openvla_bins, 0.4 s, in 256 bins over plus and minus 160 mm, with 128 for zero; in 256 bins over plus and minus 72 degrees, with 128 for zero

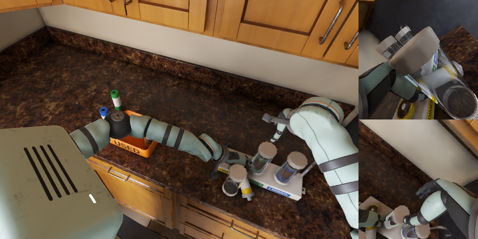R 283 33 615, -13 59 80, 48 -67 57, 54, tips 13 6 105, 18 72 105, 3 73 105. L 227 190 779, 29 68 67, -95 30 11, 28, tips 13 -19 104, 17 -59 105, 3 -59 105. Base. Camera 777, 1 -64 -77

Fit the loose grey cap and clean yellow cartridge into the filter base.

128 128 128 128 128 128 171 128 128 128 128 128 128 128 128 128 130 112 119 123 126 124 38 128 125 126 128 131 127 128 130 127 128 128 128
